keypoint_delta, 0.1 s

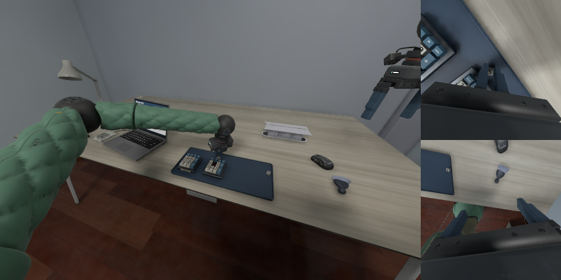R 498 147 374, 0 100 0, 100 0 6, 110. L 39 457 594, -10 96 28, 94 0 35, 13. Camera 1238, 0 53 85, 100 0 0

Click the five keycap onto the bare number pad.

R500500500500500500500500500 L495480491493499496517499508
